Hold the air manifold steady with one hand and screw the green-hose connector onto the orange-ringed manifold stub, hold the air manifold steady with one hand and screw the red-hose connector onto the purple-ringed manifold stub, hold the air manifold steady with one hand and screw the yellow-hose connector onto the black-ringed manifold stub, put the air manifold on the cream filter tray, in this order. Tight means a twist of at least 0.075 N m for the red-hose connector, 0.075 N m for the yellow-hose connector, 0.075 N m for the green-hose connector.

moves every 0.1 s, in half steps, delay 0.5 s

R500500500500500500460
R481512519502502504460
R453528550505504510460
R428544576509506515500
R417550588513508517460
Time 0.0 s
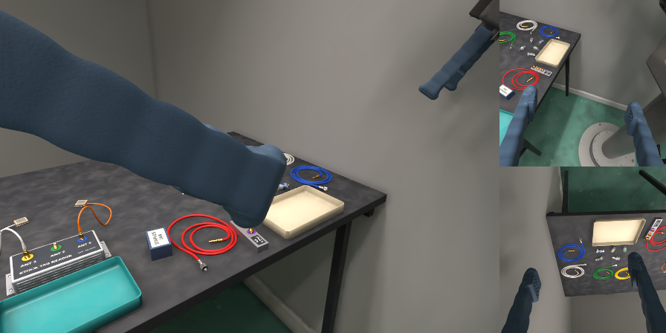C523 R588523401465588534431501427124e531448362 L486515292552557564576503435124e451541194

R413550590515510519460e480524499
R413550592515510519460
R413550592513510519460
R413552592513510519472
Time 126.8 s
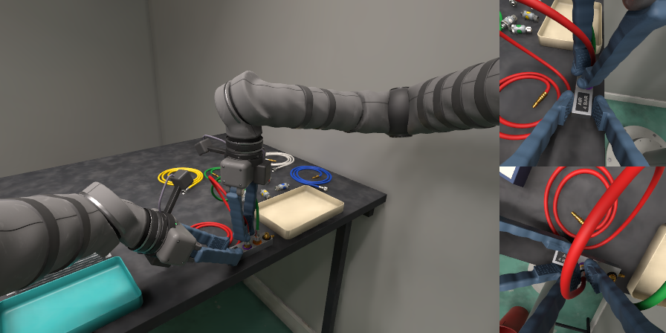C523 R496590374500600500538500593006e574534402 L490595369564559549561500421027e455521262

R505500490500364500500e499530486
R506500492502364498500e501530484
R508500494502364500500e501532484
R508502496500366498500e503532482
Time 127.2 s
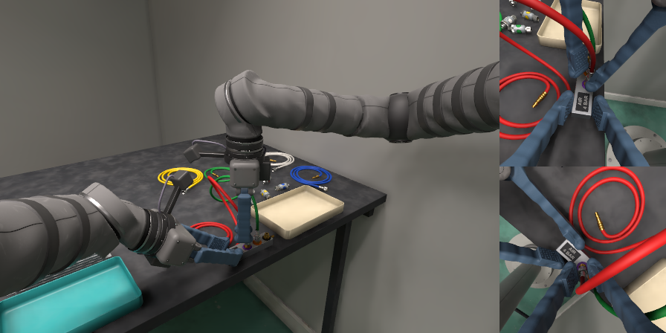C523 R496590373500600500477500597014e574538400 L490595369564559549561500420027e455521262

R508502498500374498500e505530484
R506500498500410500500
hold
hold
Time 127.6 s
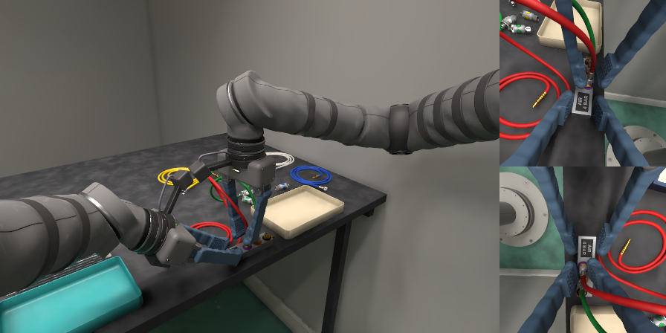C523 R497590371500600500413500549014e574544398 L490595369564559549560500420027e455521262

hold
hold
R500500500500500500486
R498500500500508500500
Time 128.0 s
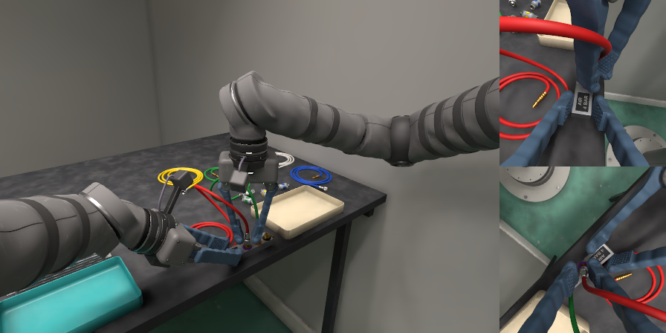C523 R498590371500600499400500492014e575548395 L490595369564559549560500420027e455521262

R496500500500546500500
R494500502500590500500e495478512
R492500504500622500500e495472516
R492500504500632500500e495470516
R492500506500636500500e497468516
R494500508500636502500e499470516
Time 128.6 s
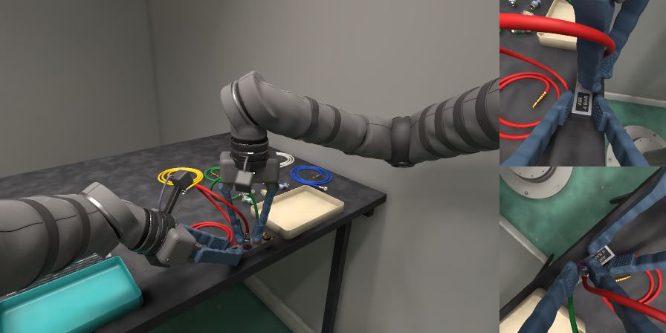C523 R498590371500600499400500494014e574547396 L490595369564559549560500420027e455521262

R495498510500636502500e501470514
R497498510500634502500e503472514
R499498510500636502500e503472514
R499498510500628500500e503474512
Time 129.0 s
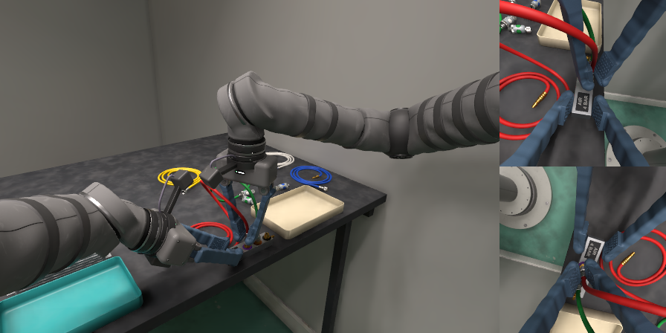C523 R496590371500600500420500560006e573542398 L490595369564559549560500420027e455521262

R502498508500590500500
R500498504500546500500
hold
hold
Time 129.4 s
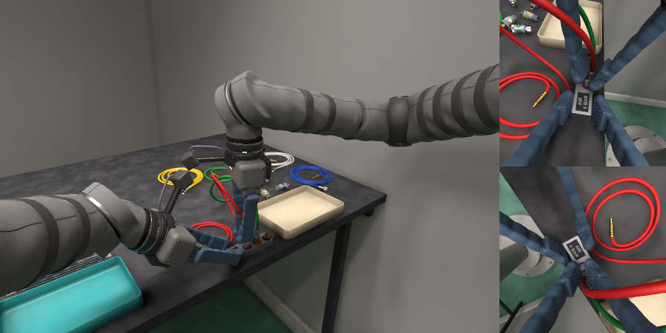C523 R496590373500600500490500599006e574537401 L490595369564559549561500420027e455521262

hold
R500498502500498500510
R500498500500492500508
R500498498500454500500
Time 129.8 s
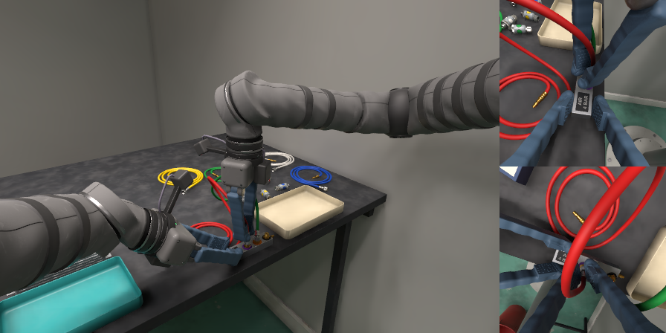C523 R496590374500600500539500592006e574535402 L490595370564559549561500421027e455521262

R498498494502410500500
R500500492500378500500e497526488
R501502490500366500500e497532486
R503502490500364500500e499532484
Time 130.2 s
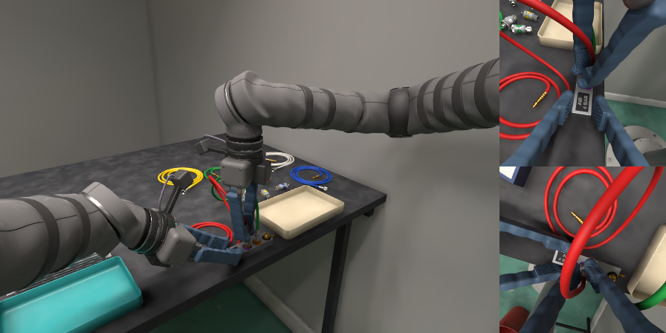C523 R496590374500600500538500593006e574535402 L490595370564559549561500421027e455521262

R504500492500364500500e499530486
R506500492502364498500e501530484
R508500494502364498500e501530484
R508502494500364498500e503532484
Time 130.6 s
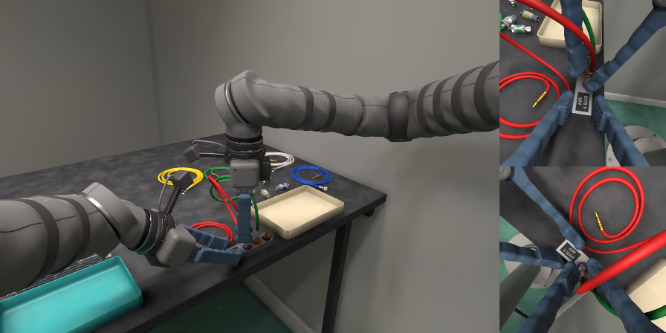C523 R496590373500600500477500597014e574538400 L490595369564559549561500420027e455521262

R508502498500372500500e505530484
R506500498500410500500e503522488
hold
hold
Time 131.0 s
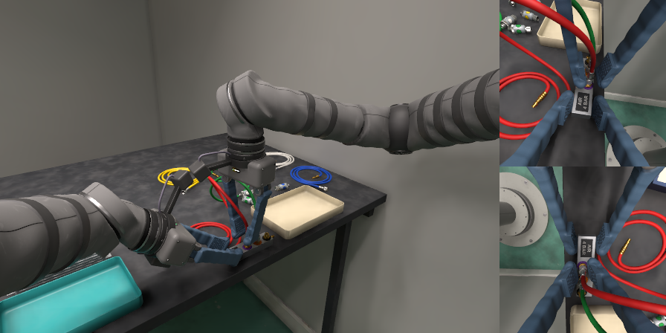C523 R497590371500600500413500549014e574543398 L490595369564559549560500420027e455521262

hold
hold
R500500500500500500486
R500500500500508500500
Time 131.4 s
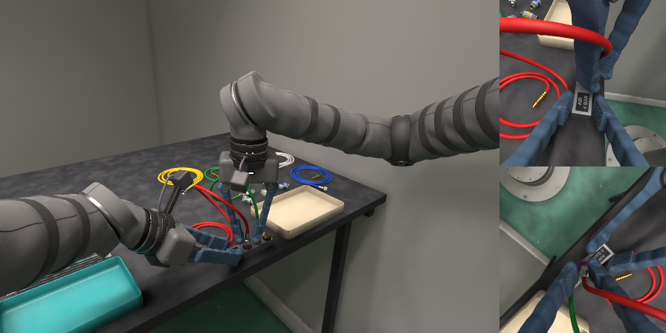C523 R498590371500600500400500492014e575548395 L490595369564559549561500420027e455521262

R496500502500546500500
R494500502500590500500e495478512
R492500504500622500500e495472516
R492500506500634500500e497470516
R492500506500636502500e497468516
R494500508500636502500e499468516
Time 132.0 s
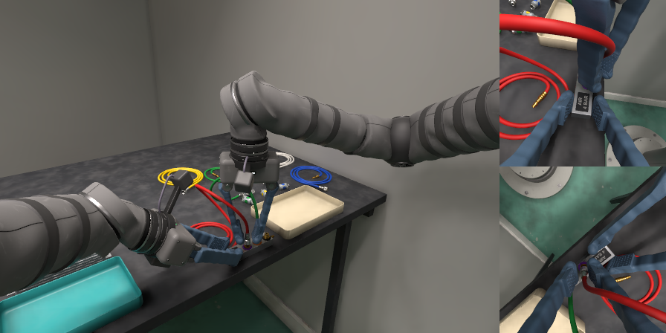C523 R498590371500600500400500494014e574547396 L490595369564559549560500420027e455521262

R495500510500636502500e501470514
R497500510500636500500e501472514
R499500510500636500500e503472512
R501498510500628500500e503474512
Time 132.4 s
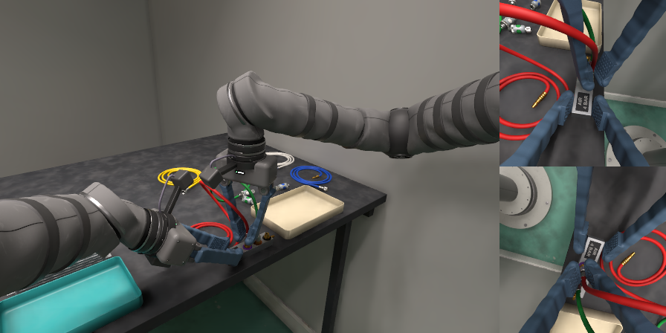C523 R496590371500600500420500560006e573542398 L490595369564559549561500420027e455521262

R502498508502590502500
hold
hold
R500500502500502500500
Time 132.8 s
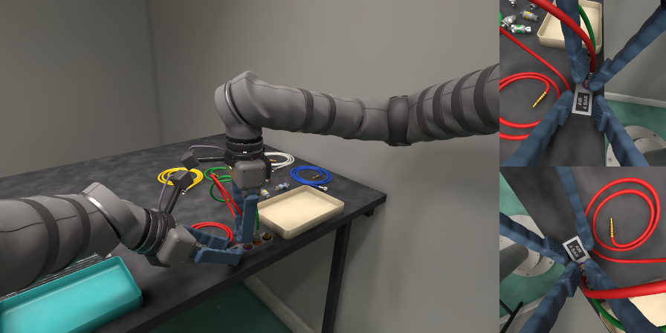C523 R496590373500600500490500599006e574537401 L490595369564559549561500420027e455521262

hold
hold
R500500500500498500510
R500498500500490500508
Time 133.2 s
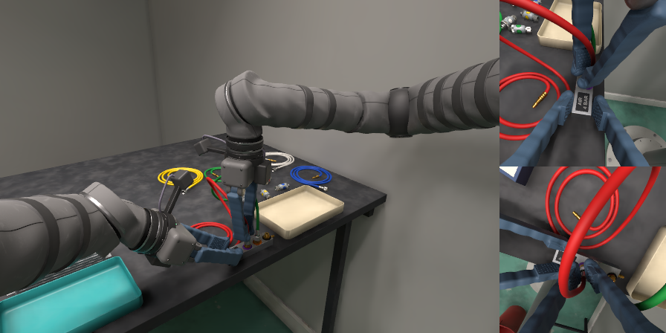C523 R496590374500600500539500592006e574534402 L490595369564559549561500420027e455521262

R500498498500452500500
R498500494500410500500
R501500490500378498500e497526488
R501502490500368498500e497530486
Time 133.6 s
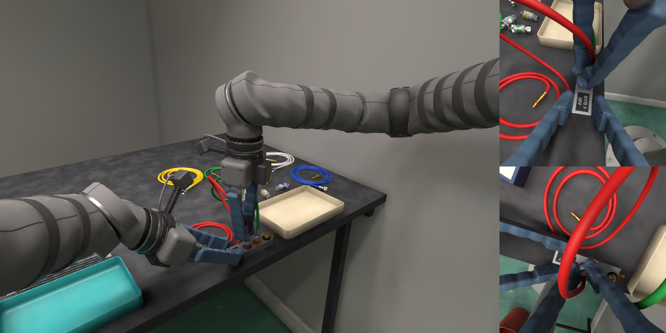C523 R496590374500600500539500592006e574534402 L490595369564559549561500420027e456521262

R503500490500364498500e499532486
R504502492500364500500e501530486
R506500492500364500500e503530486
R506500494500364500500e503530484
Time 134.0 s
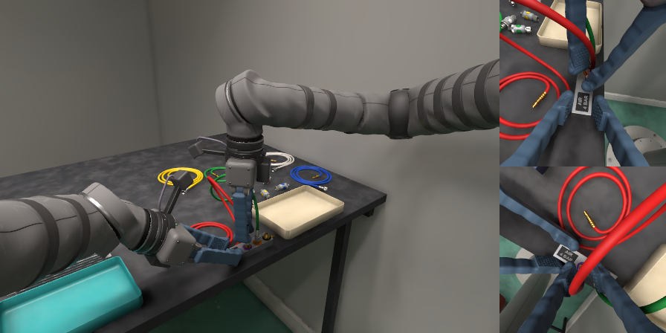C523 R496590373500600500497500600014e574536401 L490595369564559549561500420027e455521262

R508500494500364498500e501532484
R508500498502372498500e503530484
R506500500502410500500
hold
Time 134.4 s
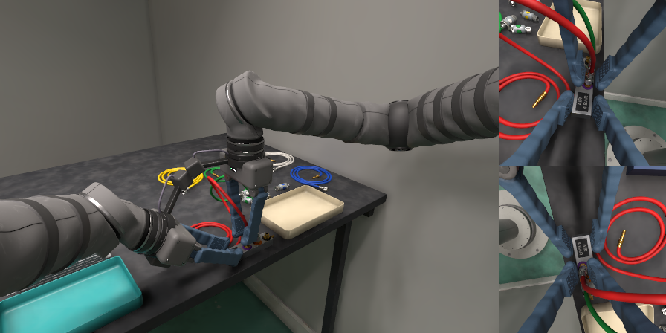C523 R496590372500600499425500566014e574542399 L490595369564559549561500420027e455521262

R500500500500486500500
hold
hold
R500500500500502500486
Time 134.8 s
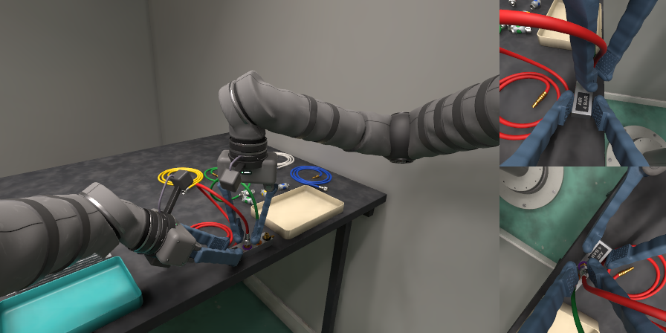C523 R498590371500600500400500497014e574547396 L490595369564559549560500420027e455521262

R500500500500510500500
R498500500500548500500
R494500502500590500500e497478512
R492500504500620500500e495472514
R492500506500632502500e497472514
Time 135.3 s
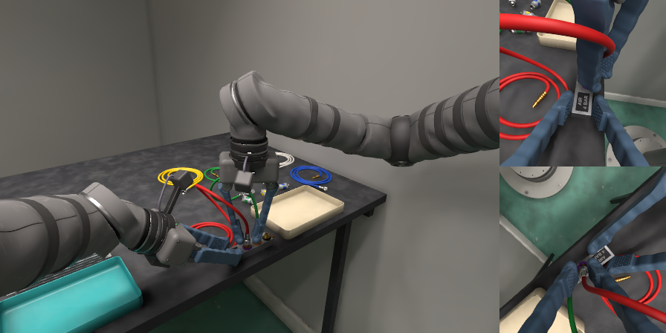C523 R498590371500600500400500491014e574547396 L490595369564559549560500420027e455521262

R494500508500636502500e499470516
R494500508500636502500e499470516
R495500510500636500500e499470514
R497500510500636500500e499470514
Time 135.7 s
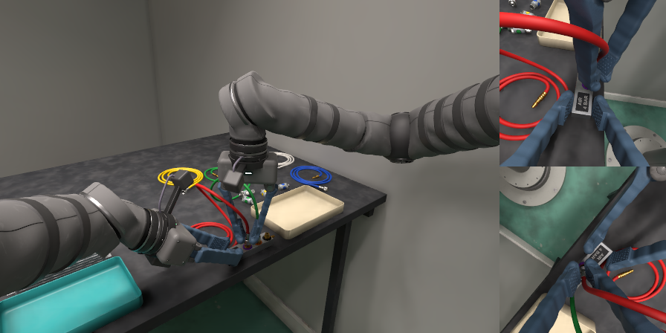C523 R497590371500600500403500524006e574544397 L490595369564559549560500420027e455521262

R499498510500636500500e503472514
R501498510500628502500e505474512
R502498508502590502500
R500498504502546500500
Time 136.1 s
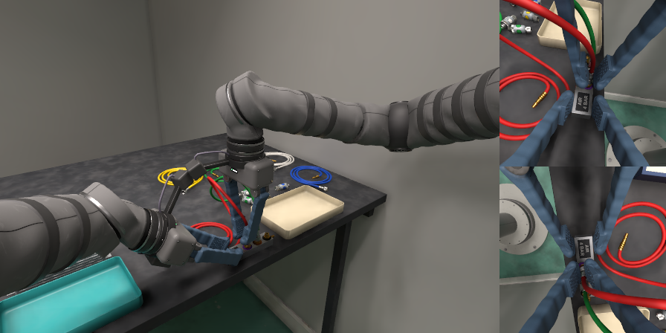C523 R496590372500600500451500587006e574539400 L490595369564559549561500420027e455521262

hold
R500498502500502500500
hold
hold
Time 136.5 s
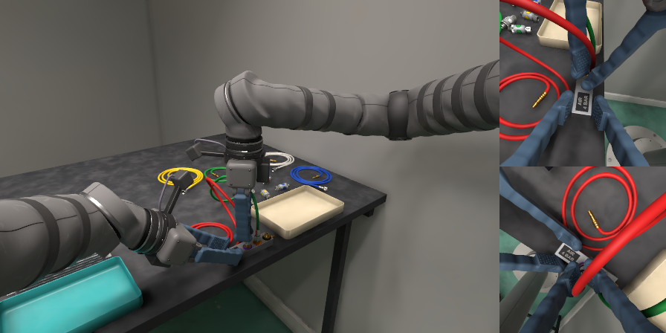C523 R496590373500600500528500596006e574535402 L490595369564559549561500420027e455521262

R500500500500498500510
R500500500500490500508
R500500498500454500500
R500498494500410500500
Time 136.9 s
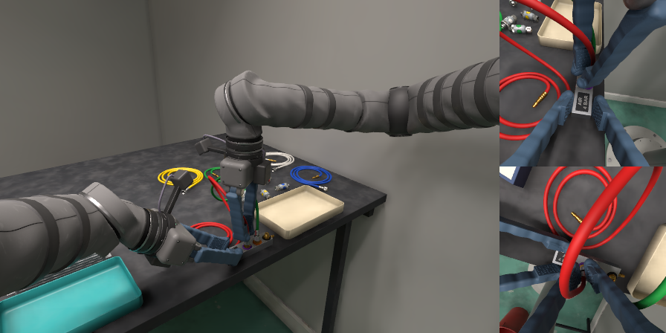C523 R496590374500600500539500592006e574534402 L490595369564559549561500421027e455521262

R501500490500378498500e497526488
R501500490500368498500e495532486
R503502490500366498500e497532484
R504500492500364500500e501530486
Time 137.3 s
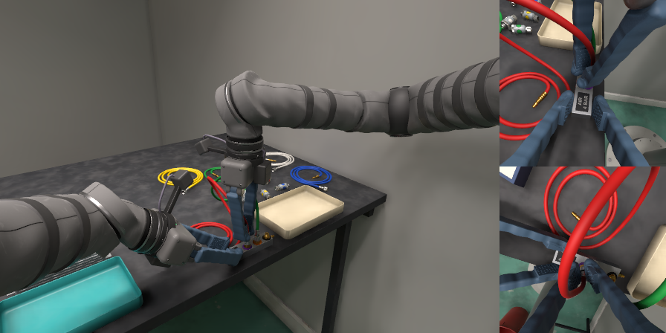C523 R496590374500600500536500593010e574534402 L490595369564559549561500421027e455521262

R506500492500364500500e503530486
R506500494500364500500e503530484
R508502494500364498500e503532484
R508502498502372500500e503530484
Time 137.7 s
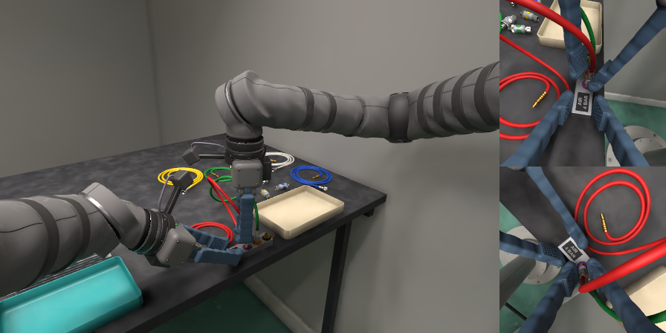C523 R496590372500600500467500594014e574539400 L490595369564559549561500420027e455521262

R506500498502410500500e503522488
R502500500500454500500
R500500500
hold
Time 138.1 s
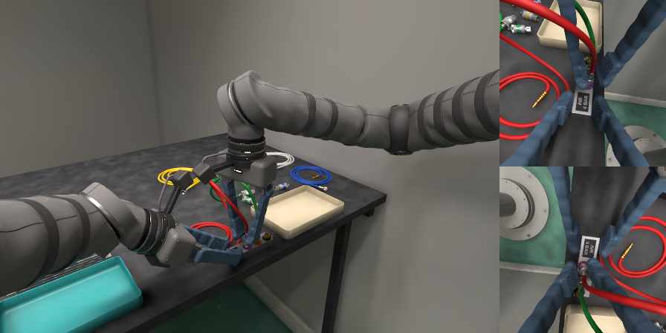C523 R497590371500600499408500540014e574544397 L490595369564559549561500420027e455521262

hold
R500500500502502500486
R500500500502508500500
R498500500500546500500
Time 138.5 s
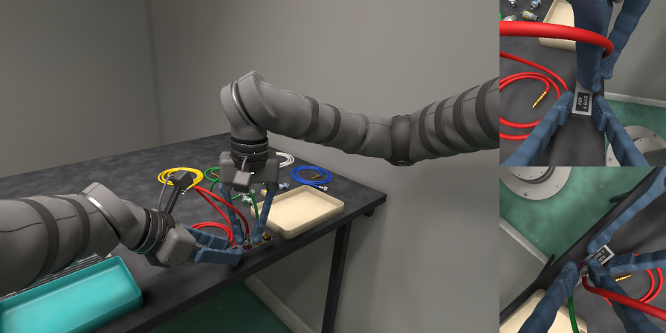C523 R498590371500600499400500491014e575547396 L490595369564559549561500420027e455521262

R494500502500590500500e497478512
R492500504500622500500e495470516
R492498504500634500500e497470516
R494498506500636502500e499468516
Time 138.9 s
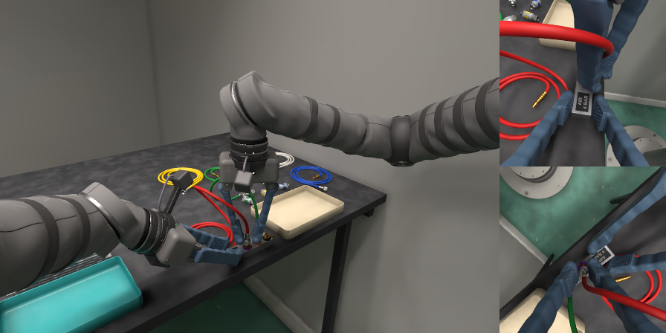C523 R498590371500600500400500492014e574547396 L490595369564559549560500420027e455521262

R494498508500636502500e499470514
R496498508500634502500e501470514
R495498510500634502500e501470514
R499498510500636502500e503470514
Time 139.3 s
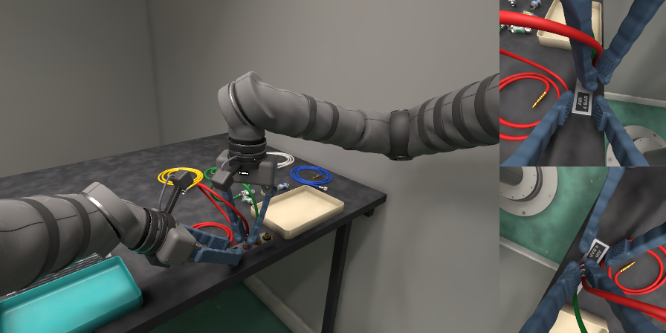C523 R497590371500600500410500543006e574543398 L490595369564559549560500420027e455521262

R499498510500628500500e503474512
R502498508500590500500
R500498504500546500500
hold
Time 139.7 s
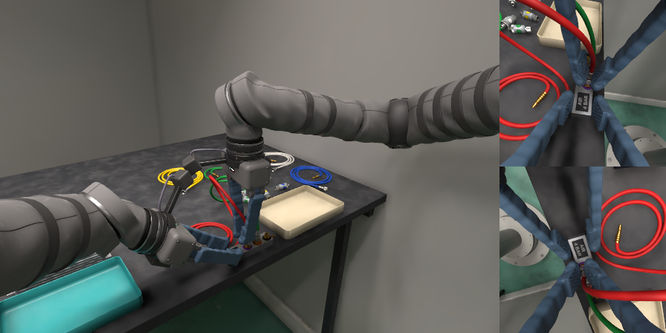C523 R496590372500600500469500595006e574538401 L490595369564559549561500420027e455521262

hold
hold
R500498502500500500510
R500498500500492500508
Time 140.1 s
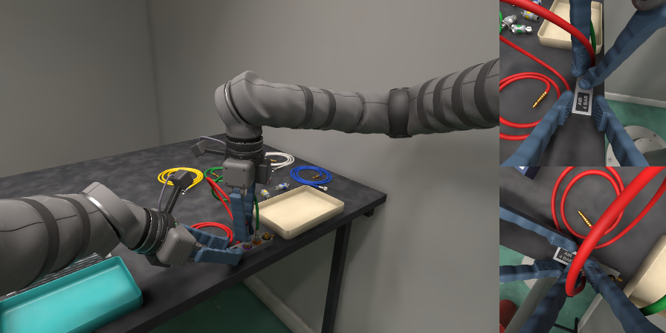C523 R496590374500600500536500593006e574534402 L490595369564559549561500421027e455521262

R500498498500454500500
R500498494500410500500
R500500492500378500500e499526488
R501502490500366500500e497532486
R503502490500364500500e499532484 L500500500500500500500
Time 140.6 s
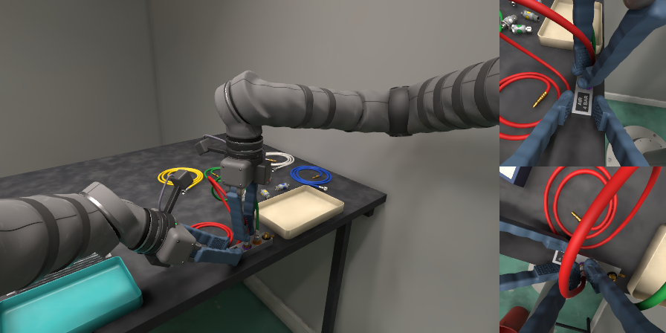C523 R496590374500600500538500592006e574534402 L490595370564559549561500421027e455521262

R504500492502364500500e499530486
R506500492502364500500e501530486
R508502492502364498500e501530484
R508502494500364498500e501530484
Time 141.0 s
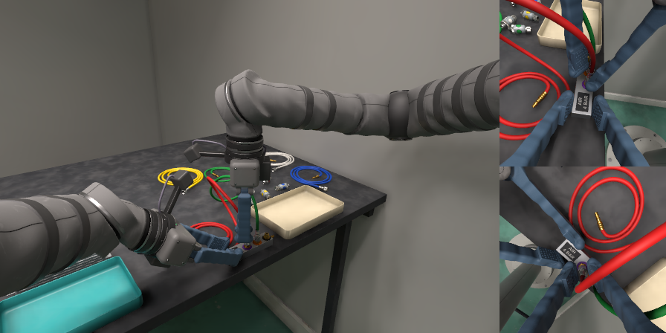C523 R496590373500600499477501597014e574538401 L490595369564559549561500420027e455521262

R508500498500372498500e503530484
R506500500500410500500
hold
hold
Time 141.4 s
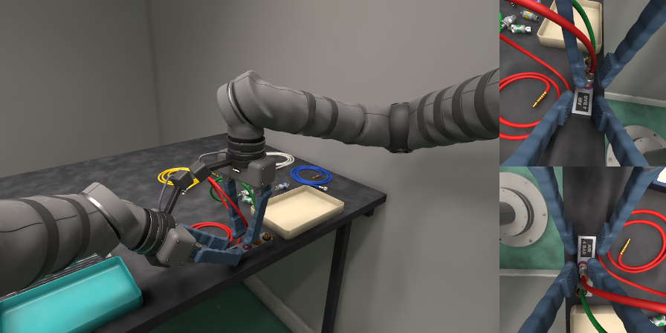C523 R497590371500600500413500549014e574543398 L490595369564559549561500420027e455521262

hold
hold
R500500500500500500486
R500500500500508500500
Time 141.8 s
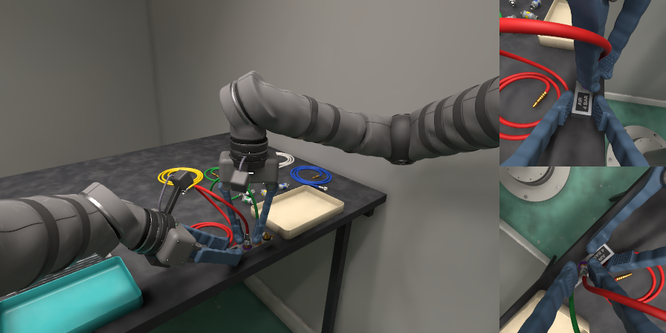C523 R498590371500600499400500492014e575547396 L490595369564559549561500420027e455521262

R496500500500546500500
R494500502500590500500e495476512
R492500504500622500500e495470516
R492498504500634500500e495470516
R492498506500636500500e497468516
R494498508500636502500e499470514
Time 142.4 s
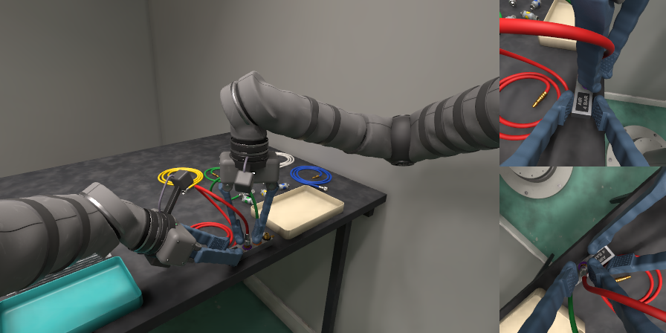C523 R498590371500600500400500494014e575546396 L490595369564559549561500420027e455521262

R496498508500634502500e501470514
R497498510500634502500e501470514
R499498510500636500500e501470514
R501498510500628500500e503474512
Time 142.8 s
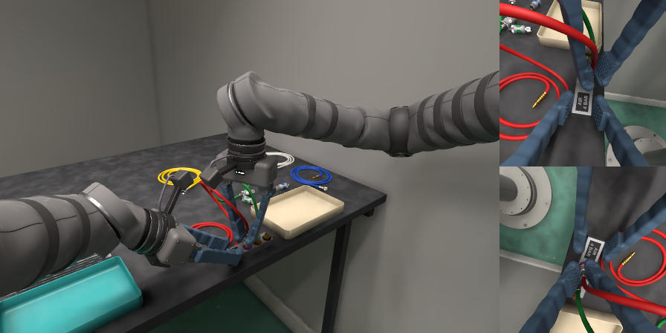C523 R496590371500600500420500560006e574541399 L490595369564559549561500420027e455521262

R502498508500590500500
R500498504500546500500
R500498502
hold
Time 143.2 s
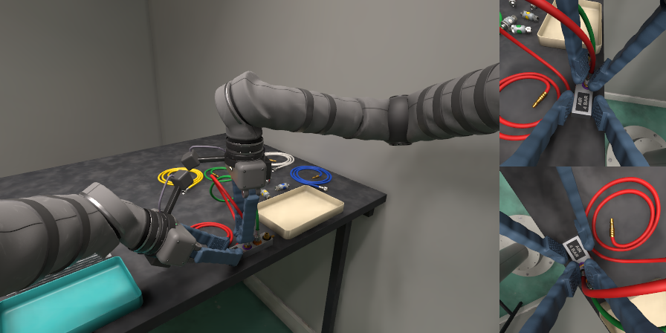C523 R496590373500600500489500599006e574536401 L490595369564559549561500420027e455521262

hold
R500498502502500500510
R500498500502492500508
R500498498500454500500
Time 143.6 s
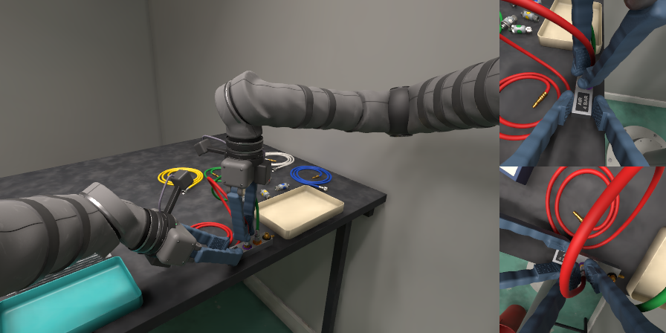C523 R496590374500600499538500592006e574534402 L490595370564559549561500421027e455521262

R500498494500410500500
R501500490500378500500e499526488
R501500490500366500500e497532486
R503502490500364498500e497532484
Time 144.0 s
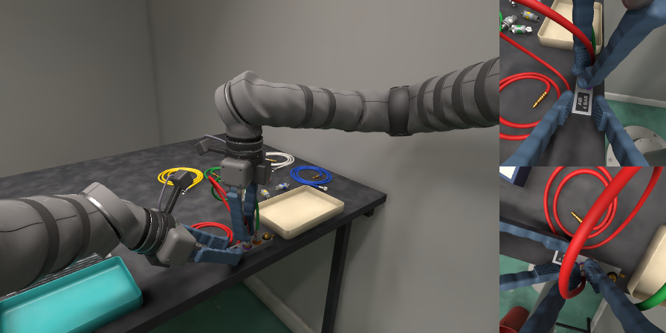C523 R496590374500600500538500592006e574534402 L490595370564559549561500421027e455521262

R504502492500364498500e499530486
R506502492500364500500e501530486
R508500494500364500500e503530484
R508500494500364500500e503530484
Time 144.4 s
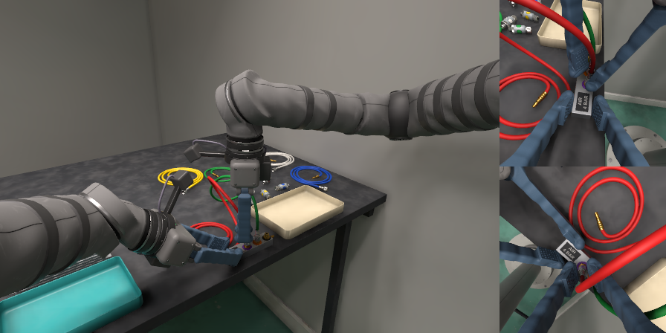C523 R496590373499600500477500597014e574537401 L490595369564559549561500420027e455521262

R508500498502372500500e503530484
R506502498502410500500
hold
R500500500
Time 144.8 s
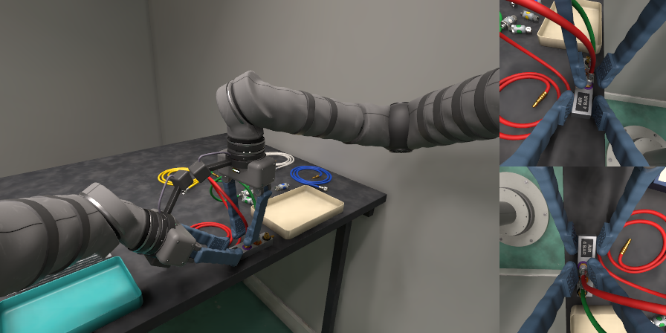C523 R497590371500600499413500549014e574543398 L490595369564559549561500420027e455521262

hold
hold
R500500500500500500486
R500500500500508500500
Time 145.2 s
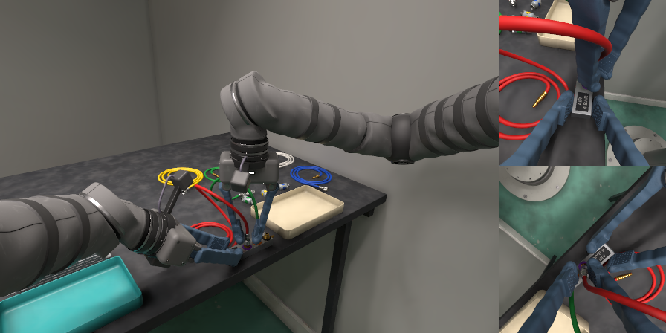C523 R498590371500600500400500492014e575547396 L490595369564559549561500420027e455521262

R496500500500546500500
R494500502500590500500e495478512
R492500502500622500500e493472514
R492498504500634500500e495470514
R492498506500636502500e497468516
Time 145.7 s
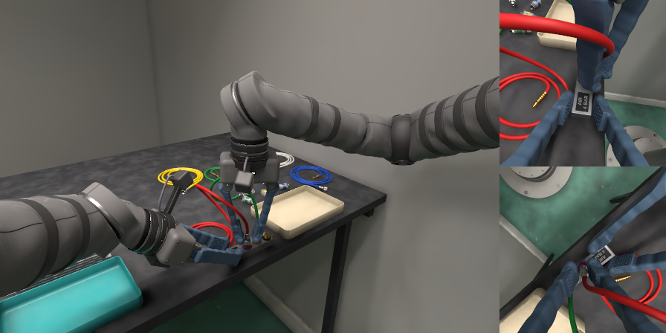C523 R498590371500600500400500491014e575547396 L490595369564559549561500420027e455521262

R494498508500636502500e499468516
R496498508500636502500e501470514
R497498510500634502500e501472514
R499498510500634502500e503472512
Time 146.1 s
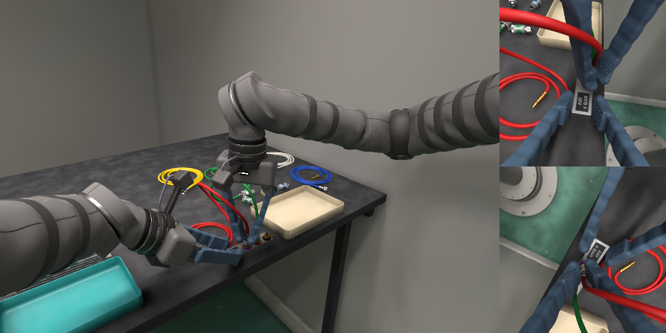C523 R497590371500600500410500543006e574542398 L490595369564559549560500420027e455521262

R499498510500628500500e503474512
R500498506500590500500
R500498504500546500500
hold
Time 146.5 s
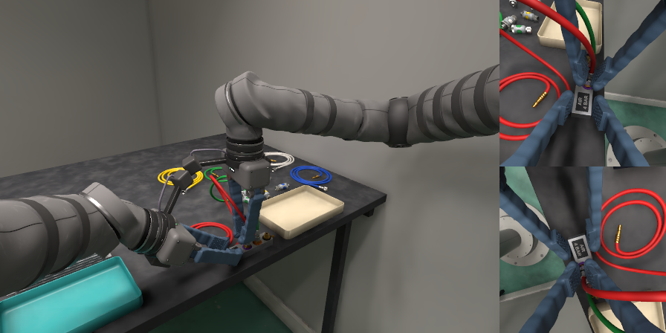C523 R496590372500600500470500595006e574537401 L490595369564559549561500420027e455521262

hold
hold
R500498502500500500510
R500498500500492500508
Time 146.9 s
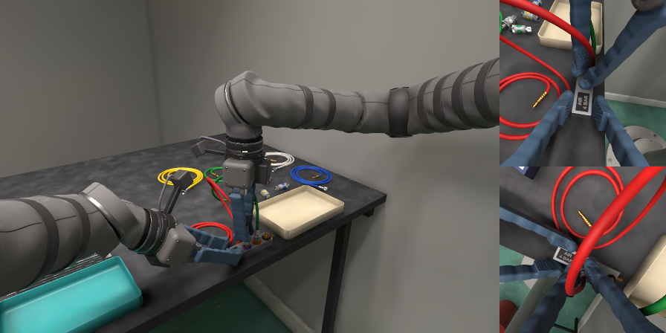C523 R496590374500600500536500593006e574534402 L490595369564559549561500421027e455521262

R500498498500454500500
R500498494500410500500
R501500490500378500500e497526488
R501502490500368500500e497530486
R503502490500364498500e499532486
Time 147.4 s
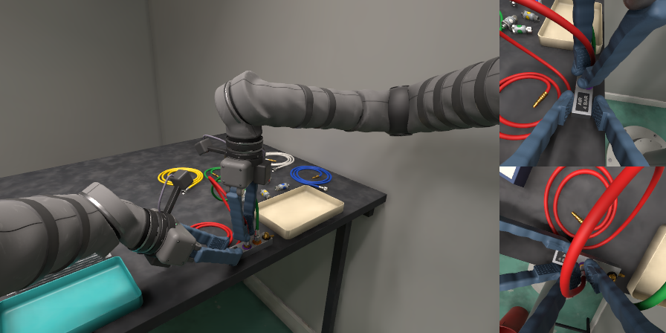C523 R496590374500600500539500592006e574534402 L490595370564559549561500421027e455521262

R504502492502364498500e499530486
R506500492502364500500e501530486
R508500494500364500500e503530484
R508500496500364500500e505530484
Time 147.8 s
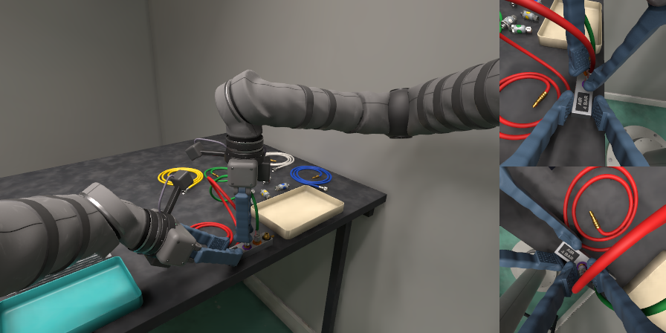C523 R496590373500600500487500599014e574537401 L490595369564559549561500420027e455521262

R508500498500372498500e503530484
R506502498500410498500
R502500498500454500500
hold
